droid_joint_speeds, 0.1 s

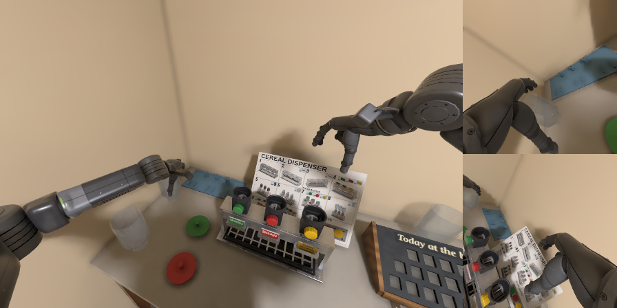R joints 92 53 -59 110 -106 82 -146, 491 -193 439, 17 5 -98, 92 36 17, 89, tips 15 -6 125, 24 98 126, 6 99 126, -10 40 66, -22 39 59. L joints 69 54 -74 95 35 -60 50, 599 314 197, 21 17 -96, -98 -1 -21, 96, tips 15 23 118, 21 -116 118, 4 -116 119, -12 -117 115, -28 -114 95. Torso joints 344. Base. Head 8 32. Camera 86 12 677, 84 11 -54, 13 -99 0

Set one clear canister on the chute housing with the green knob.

[0.00, 0.00, 0.00, 0.00, 0.00, 0.00, 0.00, 0.07, 0.000, 0.000, 0.000, 0.000, 0.000, 0.000, 0.000, 0.000, 0.000, 0.000, 0.000, 0.000, 0.000, 0.000, 0.000, 0.24, -0.39, 0.15, -1.27, 0.82, 0.00, -0.61, 0.00, 0.000, 0.000, 0.000, 0.000, 0.000, 0.000, 0.000, 0.000, 0.000, 0.000, 0.000, 0.000, 0.000, 0.000, 0.000, 0.000, 0.000, 0.000, 0.00, 0.00, 0.00]
